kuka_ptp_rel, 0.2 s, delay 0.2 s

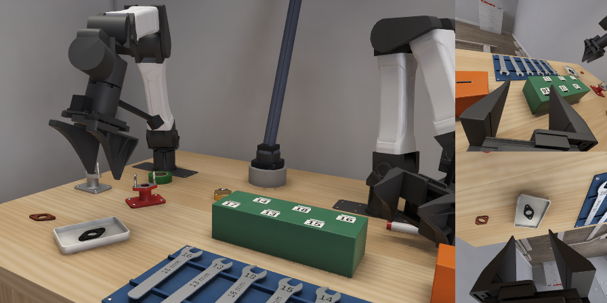R joints 26 23 78 59 99 25, 441 -121 118, 37 1 -93, 0 100 1, 65. L joints -63 -6 161 28 8 95, 284 353 114, 88 -46 -15, -44 -89 14, 75. Camera 916 414 319, -84 -49 -23, -51 86 2

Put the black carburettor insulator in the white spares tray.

R: PTP_REL {A1 0.00, A2 0.00, A3 0.00, A4 0.21, A5 0.00, A6 0.02}
